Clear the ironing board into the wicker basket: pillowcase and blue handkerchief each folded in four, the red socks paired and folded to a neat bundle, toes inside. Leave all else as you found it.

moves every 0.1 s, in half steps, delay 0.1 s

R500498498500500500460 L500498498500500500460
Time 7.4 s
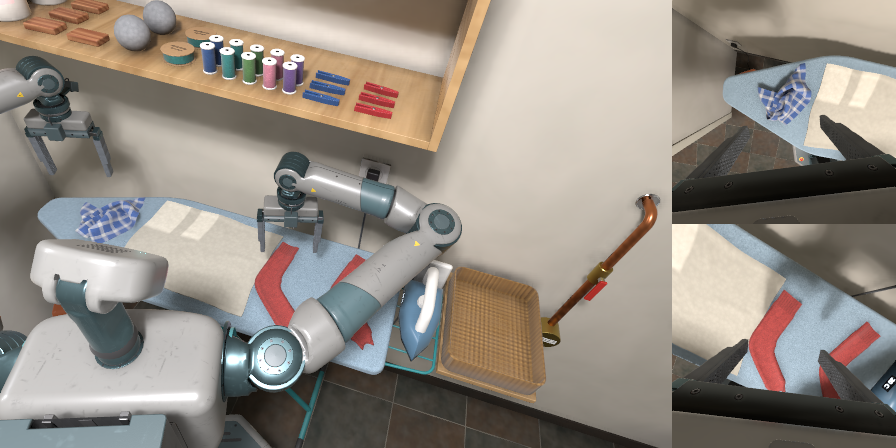C546 R493714424500600500600500507128e573659397 L353691456500600500600500507128e304636388

R498500496500500500460 L510502499500500500460
R492500495500500500460 L528506502500500500460
R486502493500500500460 L558514504500500500460
R479504490500500500460 L588522508500500500460
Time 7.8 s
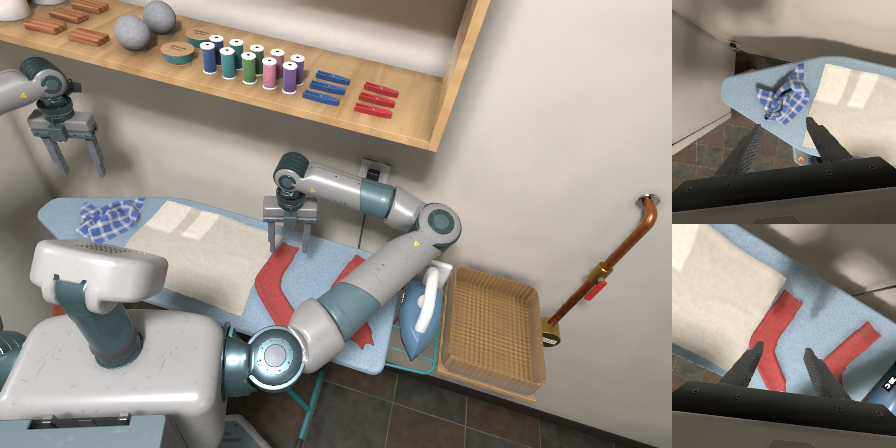C546 R492714423500600500600500507059e573659398 L356691457500600500600500507065e304636389

R475506486500502502481 L611530512500500500478e564496553
R471508484 L623532513e576496558
R469508484 L631534513e584498560
R469508484 L634534511e588502560
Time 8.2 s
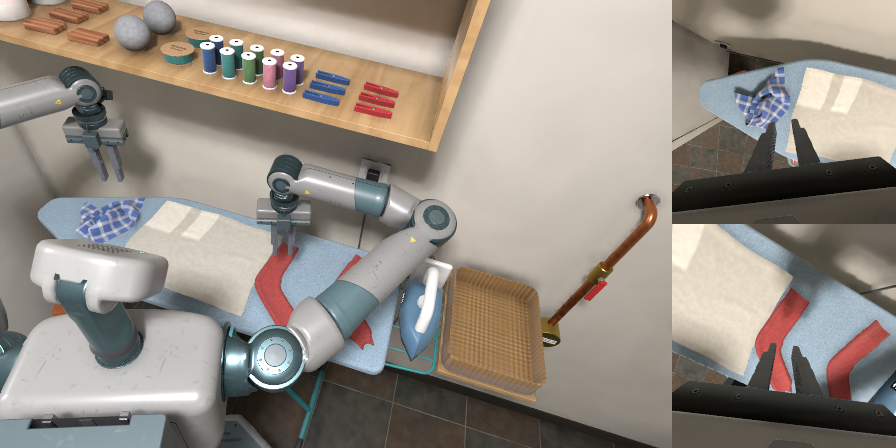C546 R488716421499600500600501507029e571658400 L374696459500600499600500508028e314635396

R467508484 L633534513e594504559
R467508484500500502500 L631536513e598508557
R467508484 L631536513e602512555
R469506484500502502500 L633534513e607516552
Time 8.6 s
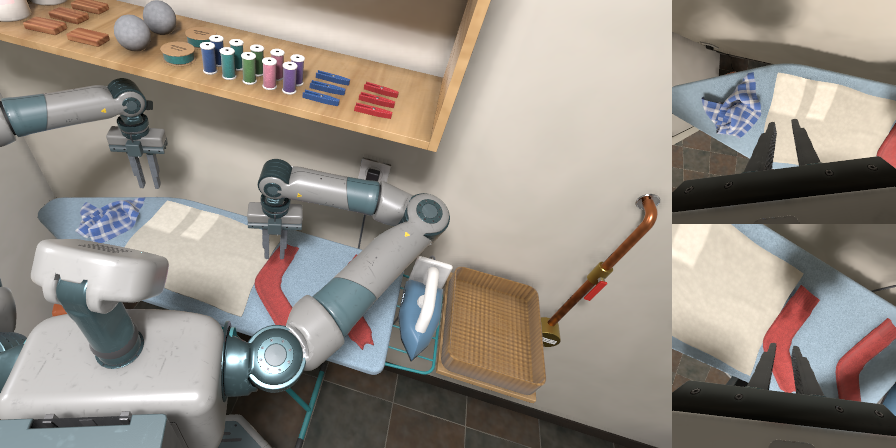C546 R483717419499600500600501506029e567658403 L396703462499600499600501508028e329635406

R469506484 L633534513e611518548
R467506484502502502500 L631536513e613522544
R467508486 L631534513e617524540
R467508484 L631536513e620528535
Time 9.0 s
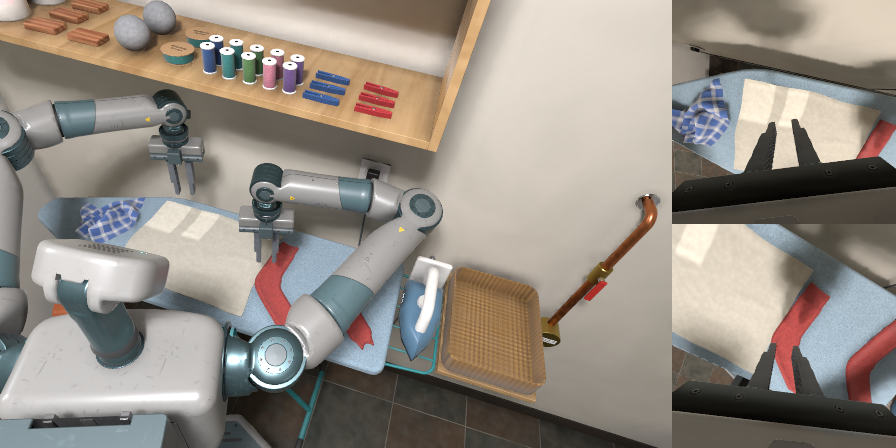C546 R478719417498600500600502505029e563657407 L419709465500600499600501508028e347637414

R467508484500500502500 L631534513
R465506484 L631536513
R467506486500502502500 L629534513
R467506486 L625534513
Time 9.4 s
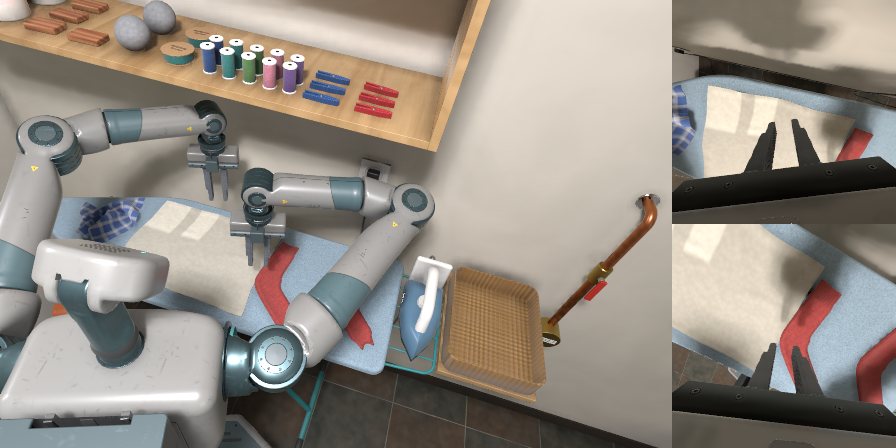C546 R473720414497600500600503505029e559657410 L441715468500600499600501508028e368641420

R473506486 L607528512
R477504488500500502500 L586522508
R485502491 L554514504
R490500495
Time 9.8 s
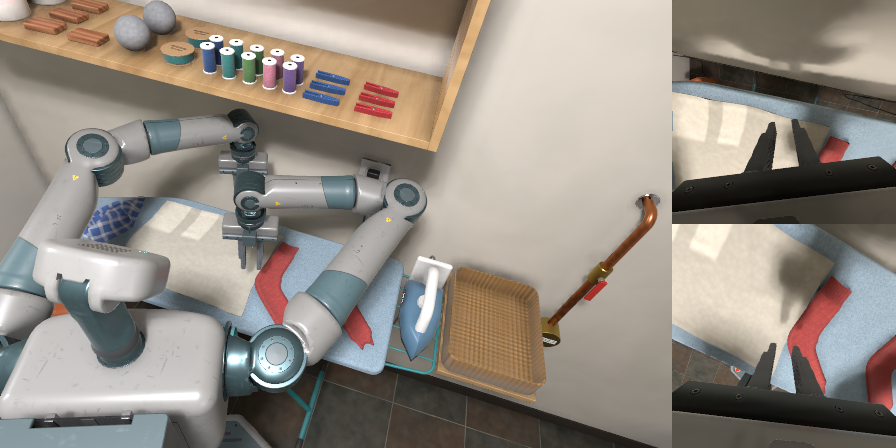C546 R469722413497600500600503504029e555656413 L459720470500600499600500508028e387648421

hold
R496498498 L500498498
hold
hold
hold
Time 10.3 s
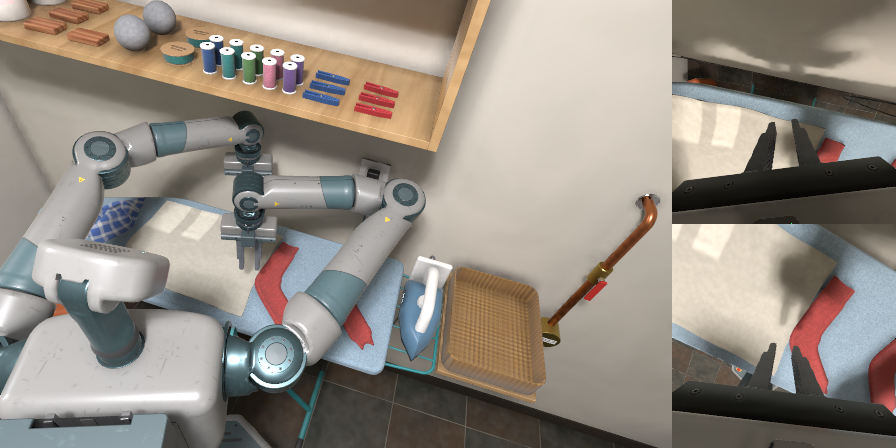C546 R468722412496600500600504505029e555657413 L461721470500600499600500508028e391649421

hold
R496496496 L496496496
hold
hold
hold
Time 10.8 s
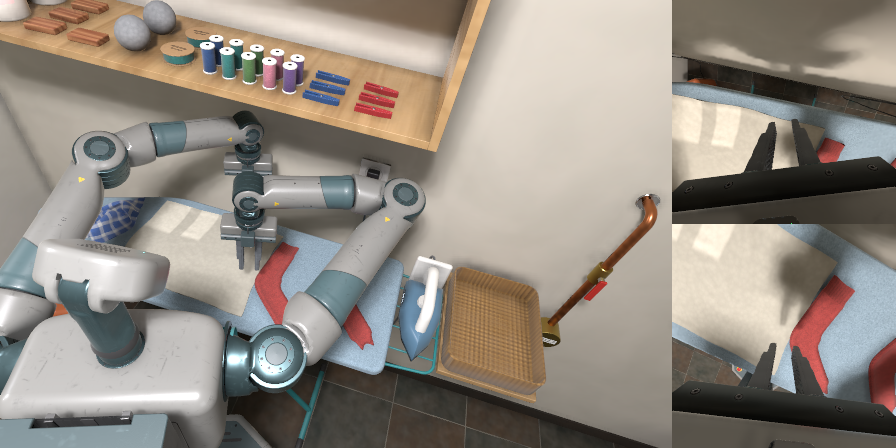C546 R468722412496600500600504505029e555656414 L461720470500600500600500508028e391649421

hold
B499504495
B497514482
L496496496 B494527464
B492539448
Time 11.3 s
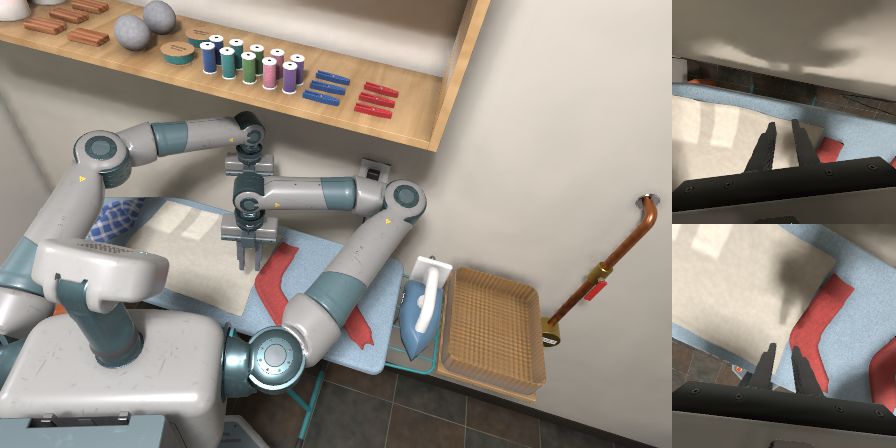C546 R468722411496600500600504502029e554656410 L463721469500600499600500505028e391649421

B490548438
B489551434
B490549436
B492543443
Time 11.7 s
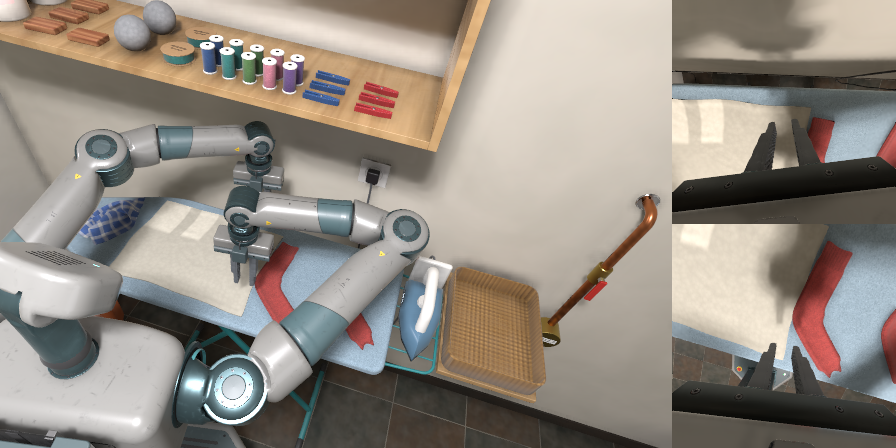C546 R466721399497600501599504485029e551656384 L470720456500600500599500488028e392649423

B494533455
B496520472
hold
hold
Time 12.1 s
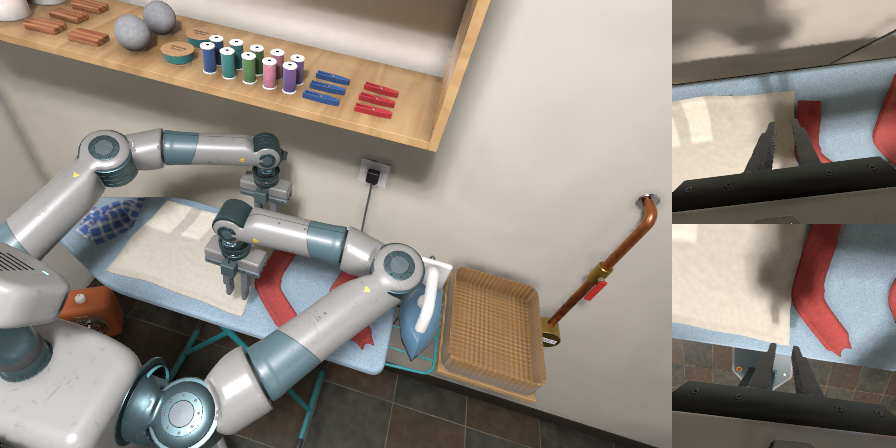C546 R464721390497600501596503472029e547657363 L476720447500600500597500475028e394649423

hold
hold
hold
hold
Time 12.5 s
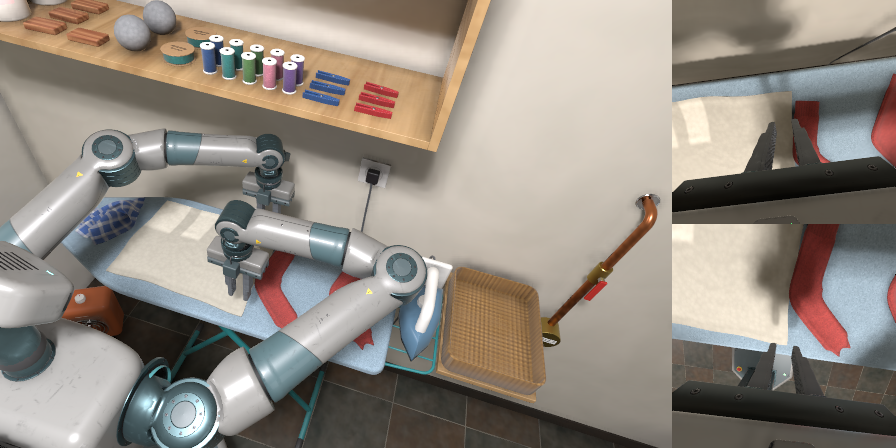C546 R465722390496600501596504472029e547656363 L477720447500600500597500475028e394649423

hold
hold
hold
hold
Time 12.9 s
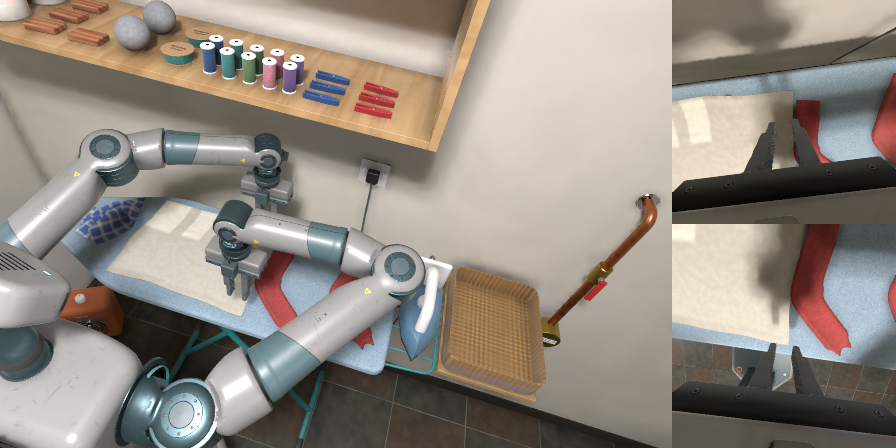C546 R464721390497600501596504472029e547656363 L476720447500600500597500475028e394649423

hold
R498510498 L502510504
R498522500 L507524513
R500540500500498500500 L516544523502500502500
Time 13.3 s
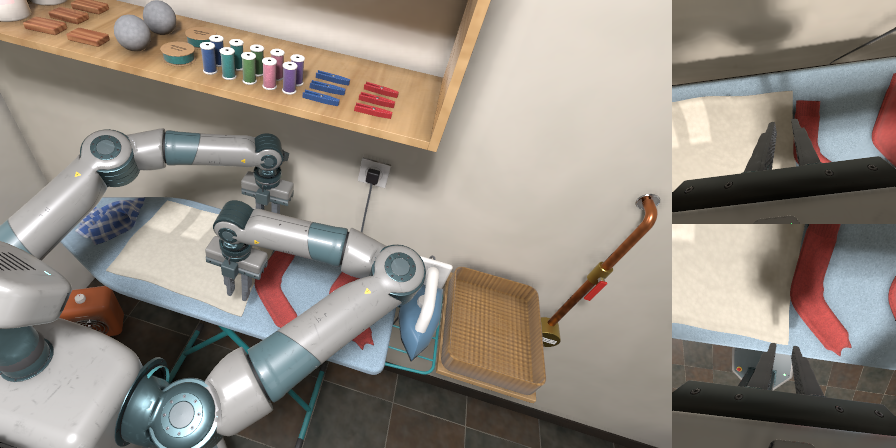C546 R464722390497600501596504472029e547656363 L477721447500600500597500475028e394649423

R500552500 L522558534502502504500
R502560500 L525566538
R500562500500498500500 L525568538502502504500
R500554498 L522558532
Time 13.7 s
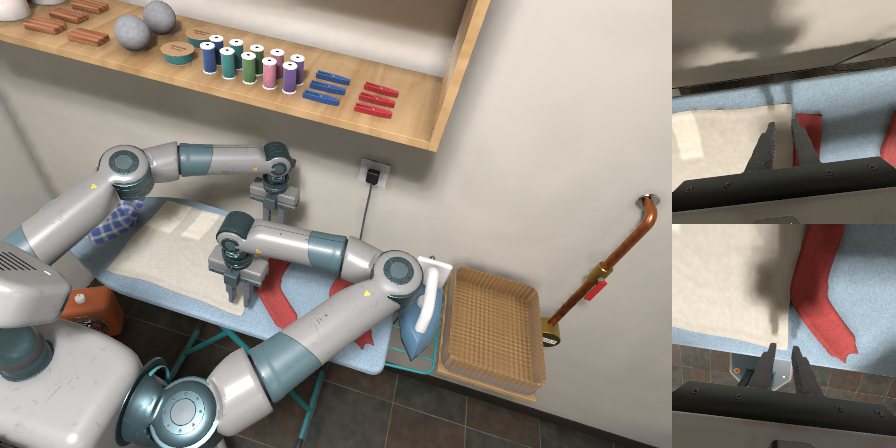C546 R465731390497600501596504473029e547662364 L481731453498600500597502474028e401657422

R498542498e500526504 L516544523
R498526498 L509526515504500500500
hold
hold
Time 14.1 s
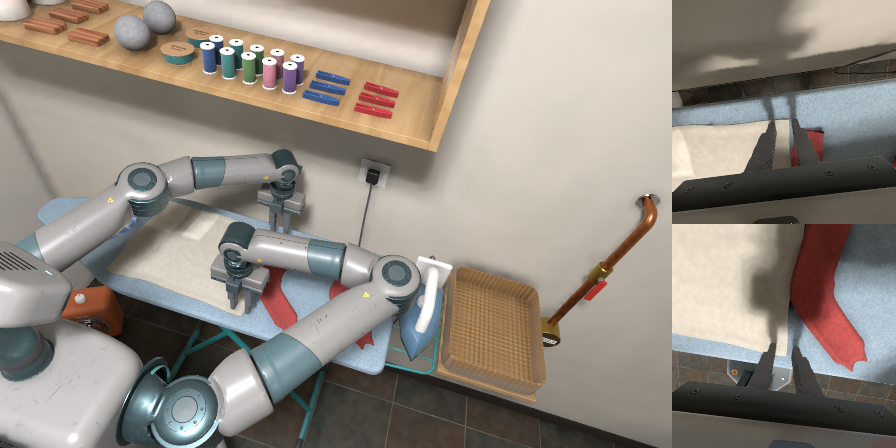C546 R465738390497600501596503473029e548667365 L484738457497600500596503474028e409665418

hold
hold
R498500500 L496500498
R498504500 L496504498
R498508500 L496508498
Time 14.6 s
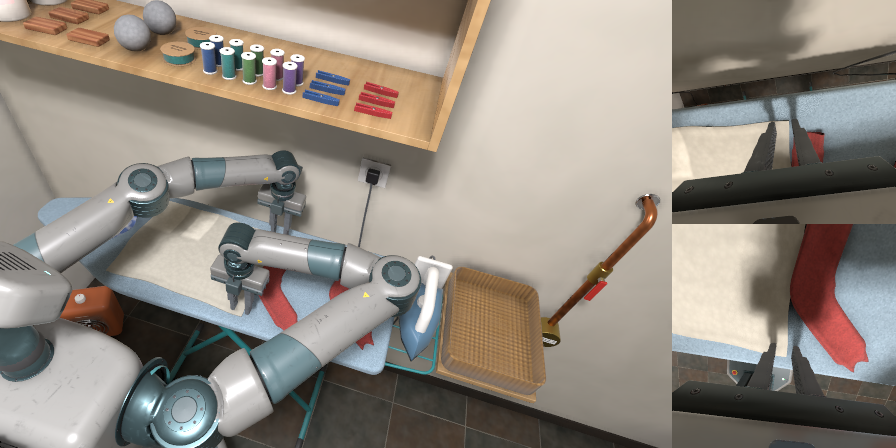C546 R465739390496600501596504473029e548667365 L484739457497600501596504474028e410666418

R498512498 L498512498
R498512498 L498512498
R498512498 L498512498
R498512498 L496512498
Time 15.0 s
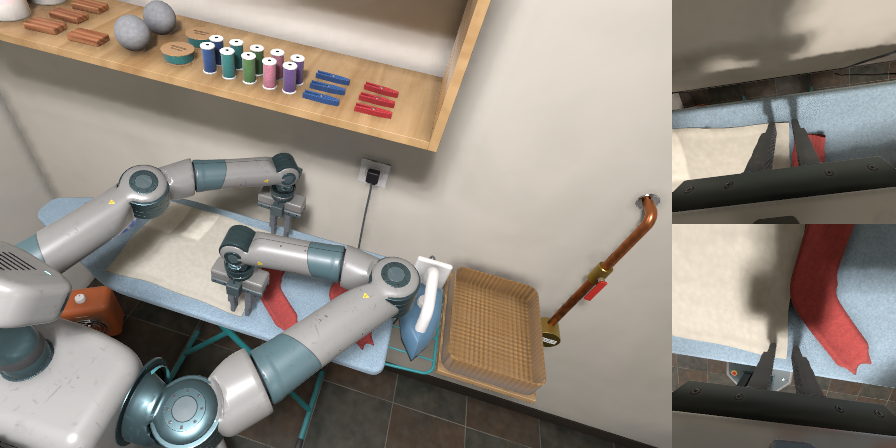C546 R465741390496600501596504473029e548669365 L484741457497600501596504474028e410667418

R498512498 L496512498
R498514498 L496512498
R498498498 L496496498
hold
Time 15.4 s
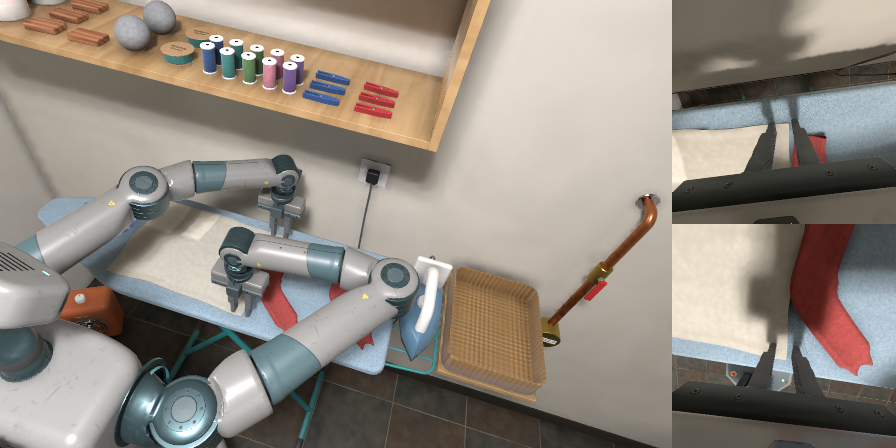C546 R465742390497600501596503473029e548670365 L484742457497600502596503474028e410668418

hold
hold
hold
hold
R496504500 L496504498
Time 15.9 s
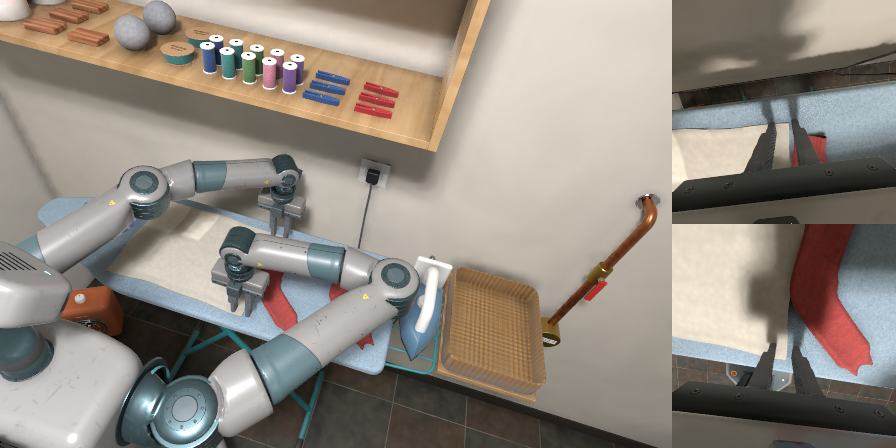C546 R465742390496600501596504473029e548670365 L484742457497600501596504474028e410668418

R496508500 L496508498498502500500
R496510500
L494508498
R492510499 L492508497
R488510501500498500490 L488508499500500500490
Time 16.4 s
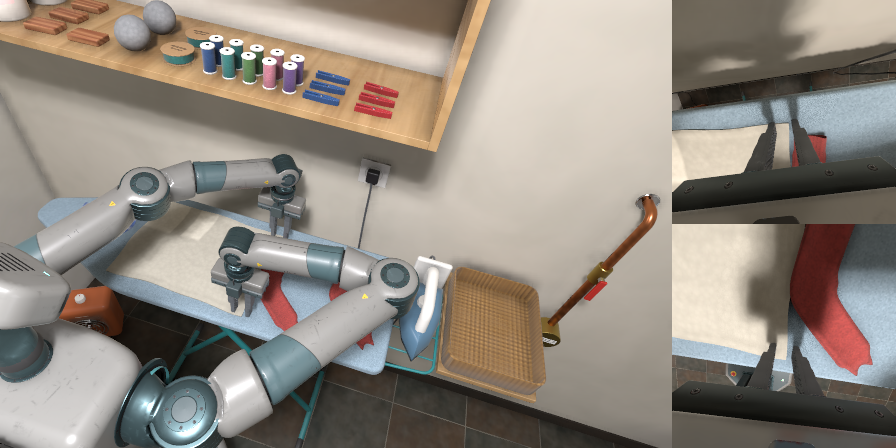C546 R465742390497600501596503473029e548670366 L484742457497600501596503473028e410668418

R484510503 L484508501
R482510503500500500482 L480508501500500502481
R484510503500500500500 L482508501
R488510501500500500495 L486508501500500500495
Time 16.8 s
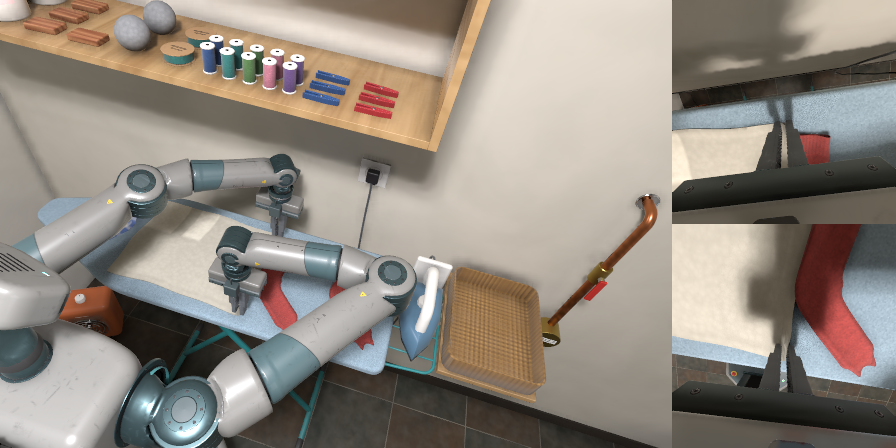C546 R463742391497600501597503474009e546670367 L482742458497600501596503473008e408667419

R486510501 L486508501
R490510501 L488508501498500500500
hold
hold
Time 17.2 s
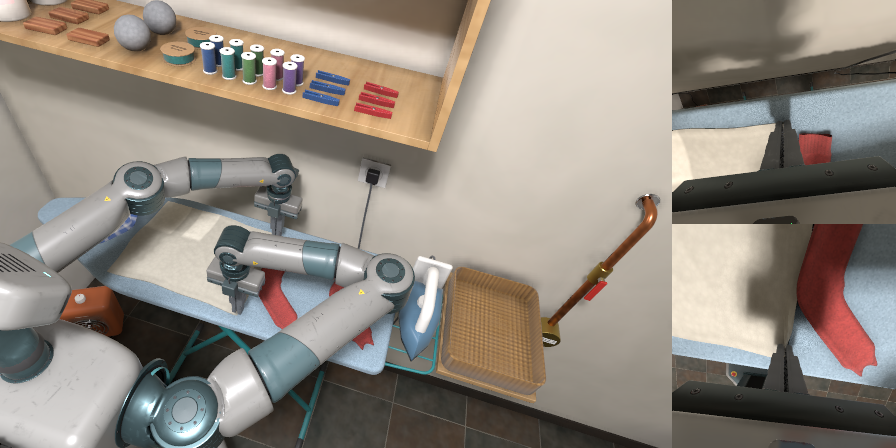C546 R463742391497600501596503474003e545670369 L482742458497600501596503473003e406667421

hold
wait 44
R492508499 L492506499
R488494501500500500500 L490492501500500500500
R484478503500500498500 L484474503
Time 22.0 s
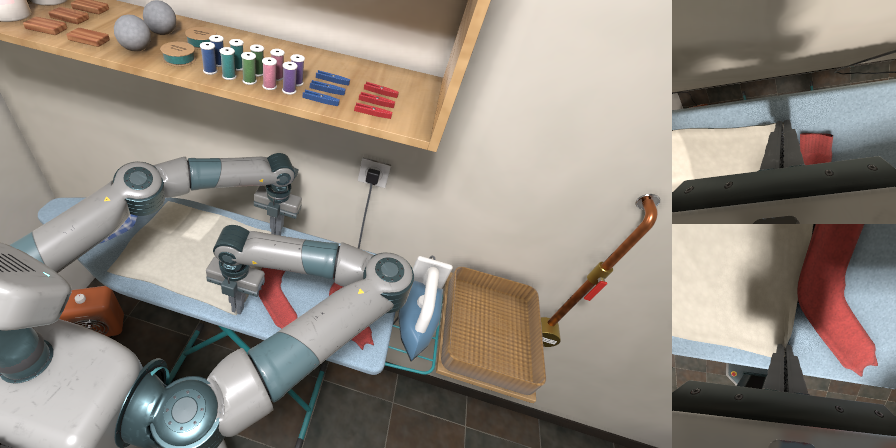C546 R463742391498600501596503474003e545670369 L481742458497600501596503473003e406667421

R480454505500500496500 L480452505498500496500
R476436504498500496500 L474434502
R466426504498500496500e466440526 L466424504498500494500
R453424507 L455424507
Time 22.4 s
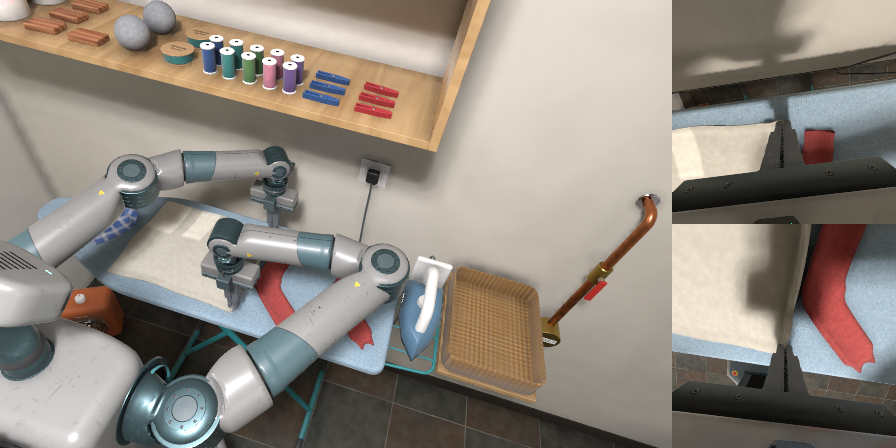C546 R460736392499600501597501474003e542665372 L478736459498600500596502473002e402663423

R445424512 L445424514
R441426516 L439426516
R447436514 L445436514
R455448509 L455448509
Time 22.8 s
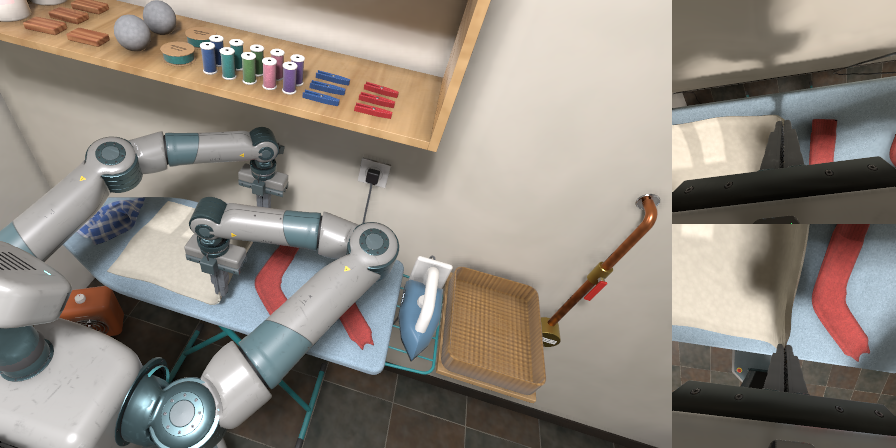C546 R452724394500600500596500474003e534655377 L471723461500600500596500473002e392654426

R472468504 L474468502
L486484501
hold
hold
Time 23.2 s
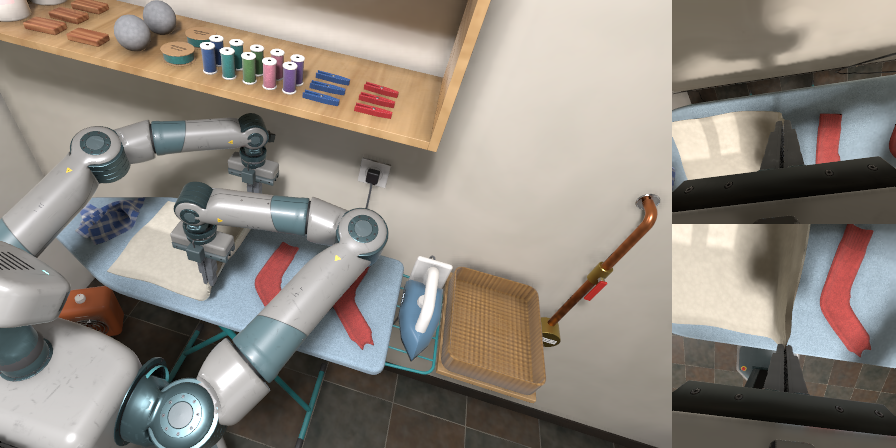C546 R446717395500600500596500474003e529650380 L465717462500600500596500473002e387650427

hold
L496498498
hold
R490494501 L490492501
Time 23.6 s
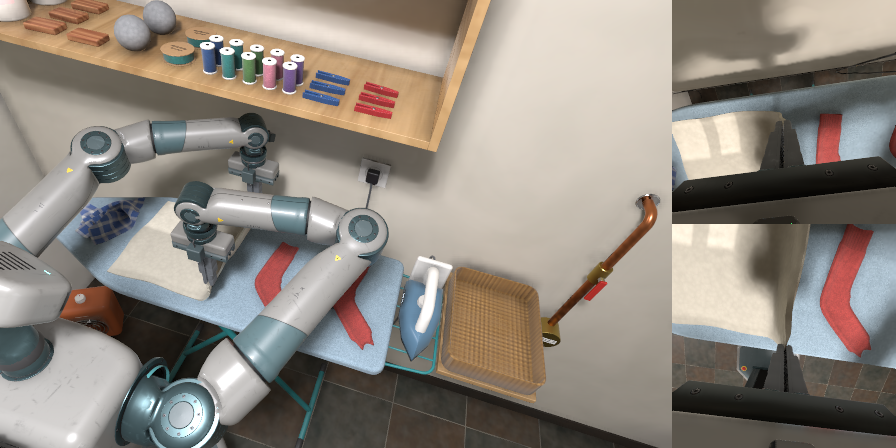C546 R447717395500600500596500474003e529650380 L465717462500600499596500473002e387650427

R475484506500500498500 L478484504500500498500
R455468513500500496500 L455468513498500496500
R430450519498500494500e425456541 L430450519498500494500
R412440526499500492500e404446547 L412438526496500494500
